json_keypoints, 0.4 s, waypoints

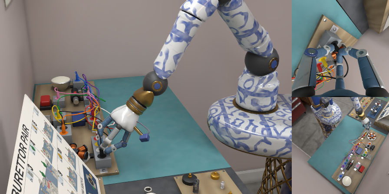R 577 263 899, 63 22 -75, 67 32 66, 11, tips 0 -27 147, 6 0 138, -7 1 139. Base. Camera 407 1186 1476, 4 -91 -41, -100 -4 1
{"arm": {"points": [501.4, 237.1, 988.8, 566.7, 258.3, 889.2, 587.4, 268.2, 909.6], "thumb": [0.0, -26.8, 147.2], "index": [6.1, 0.4, 138.4], "middle": [-6.9, 1.3, 139.0]}, "base": [0.0, 0.0, 0.000]}

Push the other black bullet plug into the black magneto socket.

{"arm": {"points": [504.6, 237.7, 985.7, 566.2, 257.4, 883.0, 591.3, 269.2, 906.9], "thumb": [0.0, -21.8, 146.3], "index": [14.2, 8.6, 145.4], "middle": [-13.9, 8.5, 145.0]}, "base": [0.1, 0.0, 0.000]}
